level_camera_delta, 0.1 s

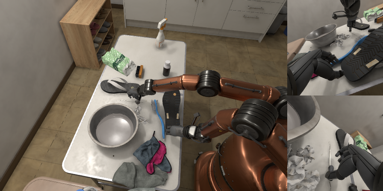R -53 917 674, -6 100 -6, -74 0 67, 21, tips 13 16 90, 14 63 92, 5 37 63, -8 34 56. L 174 888 462, 0 87 49, 100 -1 0, 30, tips 13 -18 104, 18 -60 105, 4 -61 105, -10 -61 102. Camera 947, 1 79 61, 100 -1 0

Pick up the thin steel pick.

R500502500500500500499t501500500i500500500m500500500r500500500 Lt500500500i500500500m500500500r500500500
